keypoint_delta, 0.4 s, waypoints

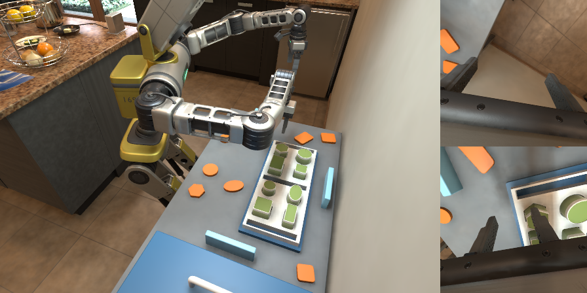R 211 647 808, 0 100 0, 93 0 -37, 54. L 313 535 1106, 0 100 0, 4 0 100, 110. Base. Camera 767, 0 68 74, 100 0 0

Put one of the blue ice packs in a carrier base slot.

R435519654518501493480501506 L500500500 B500500500
